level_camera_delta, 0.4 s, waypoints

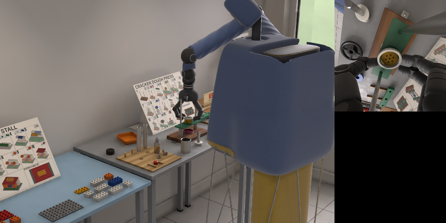R 119 975 2774, 1 100 2, -94 0 33, 47, tips 0 -38 162, 15 34 160, -15 31 160. Base. Camera 1815, 0 32 95, 100 0 0

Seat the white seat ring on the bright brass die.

R500505502500500500497t500502500i500496499m500500500 B500500500
